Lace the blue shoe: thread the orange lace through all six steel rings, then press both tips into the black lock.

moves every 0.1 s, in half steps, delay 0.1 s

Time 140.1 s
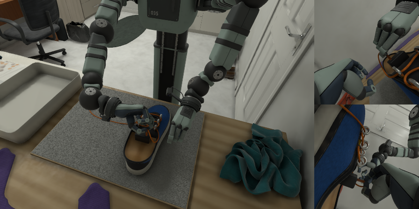C545 R497613332555541427584475549000t511535589i516544591m506538552r492536547e449575421 L513617327468583455525554580007t515475591i515446592m505464562r492466555e563530388

R498522508
hold
hold
R500508506
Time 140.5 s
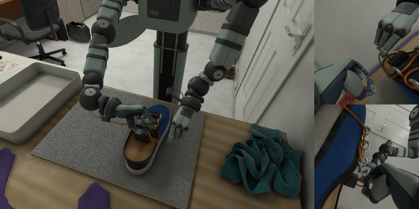C545 R497613332555541427584475549000t510535589i516544591m506538552r492536547e450576421 L513617328468583455525554580007t515475591i515446592m505464562r492466555e563530388

R501496504
R501494504
hold
hold
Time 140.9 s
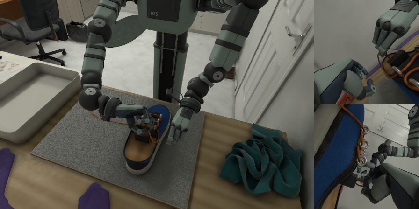C545 R497613332555543428584474548000t511535589i516543591m506538552r492536547e447574421 L513618327468583455525554581007t515475591i515446592m505464562r492466555e563530388

Rt508523481i506477478
Rt507520485i505479483m500500499r499501499
R500494506t506516489i504482487m500501498r499501498
R498492506t506513492i503485490
R498492506i503486490m499500500r500500499
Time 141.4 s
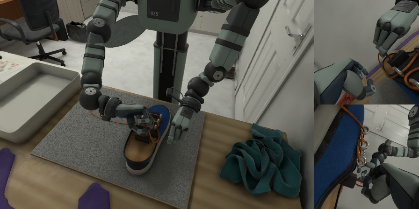C545 R498613332555542428584475548000t511534590i516543591m506538552r491537546e446574421 L513618327468583455525554581007t515475591i515446592m505464562r492466555e563530388

Rt506516489i504484487m500499501r500500501
Rt507519487i504482485m500499502
Rt507521484i505480482
Rt507522484i505480481
Rt506516489i503486487m500500502r500499502
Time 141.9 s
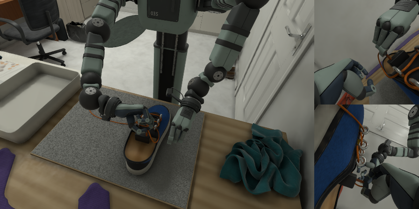C545 R498612332555542428584474548000t511533590i516542592m505538552r491537546e446574421 L513618327468583455525554581007t515475591i515446592m505464562r492466555e563530388

Rt504503496i500500496m500499506r501497505
Rt504493501i499510500m500499507r501497508
Rt504492500i498512500m500499508
Rt503492501i498512501r500500505
Ri499506501
